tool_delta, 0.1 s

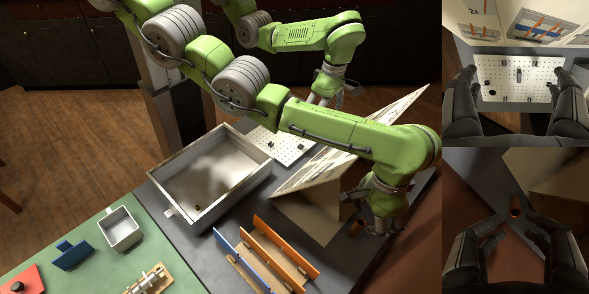R 323 569 282, 16 99 2, -13 0 99, 35, tips 18 -26 146, 18 25 147, -18 25 147, -18 -25 147. L 279 526 609, 0 100 0, -75 0 -66, 126, tips 18 74 147, 18 -74 147, -18 -74 147, -18 74 147. Base. Camera 660, -4 73 68, 100 6 0

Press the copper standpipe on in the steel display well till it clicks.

R501500507500500500501t500500500i500500499m500500499r500500499 L500500500 B500500500
